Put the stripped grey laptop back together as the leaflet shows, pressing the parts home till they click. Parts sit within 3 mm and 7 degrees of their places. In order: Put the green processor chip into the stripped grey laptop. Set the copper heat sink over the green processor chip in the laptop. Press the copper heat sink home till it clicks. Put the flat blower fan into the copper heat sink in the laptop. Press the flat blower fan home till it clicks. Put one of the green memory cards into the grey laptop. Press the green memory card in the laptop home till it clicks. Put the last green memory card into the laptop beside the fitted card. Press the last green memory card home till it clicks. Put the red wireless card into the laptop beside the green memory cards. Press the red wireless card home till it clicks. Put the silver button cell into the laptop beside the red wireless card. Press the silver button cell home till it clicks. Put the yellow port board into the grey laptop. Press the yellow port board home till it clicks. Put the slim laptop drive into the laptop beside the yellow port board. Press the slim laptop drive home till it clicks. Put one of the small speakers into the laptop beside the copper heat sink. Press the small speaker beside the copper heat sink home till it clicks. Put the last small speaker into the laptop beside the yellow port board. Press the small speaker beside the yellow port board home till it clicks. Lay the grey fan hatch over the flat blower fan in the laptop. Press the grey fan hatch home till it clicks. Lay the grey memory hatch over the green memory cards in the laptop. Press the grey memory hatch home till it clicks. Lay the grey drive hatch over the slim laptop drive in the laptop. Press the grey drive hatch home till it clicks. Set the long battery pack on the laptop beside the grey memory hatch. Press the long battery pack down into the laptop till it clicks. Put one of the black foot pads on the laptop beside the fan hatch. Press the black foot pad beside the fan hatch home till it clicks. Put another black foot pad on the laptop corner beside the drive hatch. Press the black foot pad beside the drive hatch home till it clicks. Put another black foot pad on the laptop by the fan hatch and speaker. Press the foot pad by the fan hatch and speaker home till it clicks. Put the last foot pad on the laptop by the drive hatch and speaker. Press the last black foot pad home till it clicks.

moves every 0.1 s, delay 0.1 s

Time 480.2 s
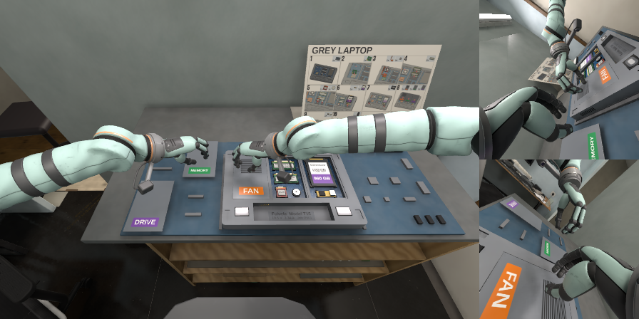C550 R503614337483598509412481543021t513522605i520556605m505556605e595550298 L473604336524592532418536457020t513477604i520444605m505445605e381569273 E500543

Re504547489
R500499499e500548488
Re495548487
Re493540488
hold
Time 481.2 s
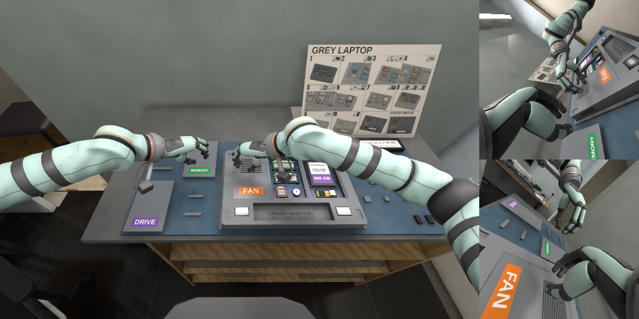C550 R503613337483598509412481543021t513522605i520556605m505556605e596580290 L472604336524592532418536457020t513477604i520444605m505445605e381569273 E500543

R490492508501501501500 L490506515496500500500
R482493515501502502500 L485511523495500500500
R473496522501502503500 L480518531493501500500e510503511
R468501527502502503500 L477523536492501500500
R467506528502503503500 L480522531493500500500
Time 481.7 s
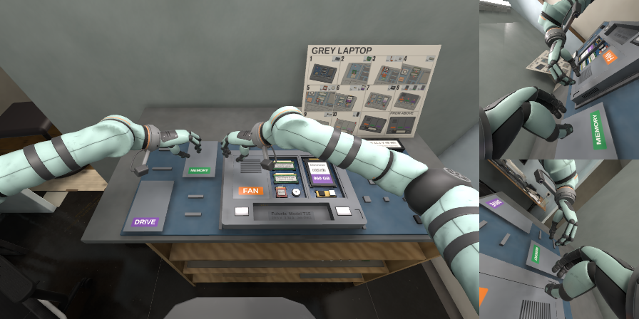C550 R493611346480597510414477545021t513522605i520556605m505556605e588579295 L464611349524595522417532454020t513477604i520444605m505445605e383568277 E500543

R468509527502503503500 L485518523494500500500
R474511521502502503500 L491513513
R482512515502502502500 L496508506499499501500
R490511508502501501500 L499504502
R496508503 L501502500
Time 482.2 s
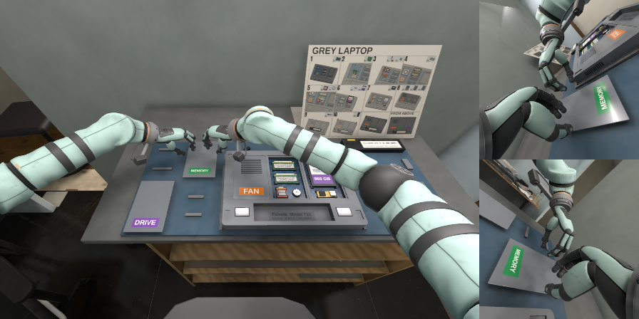C550 R479618358476596513416473548021t513522605i520556605m505556605e569582299 L458620358524596514417528451020t513477604i520444605m505445605e390574281 E500543

R500505500 L502500499500500500500
R501503499
hold
hold
hold
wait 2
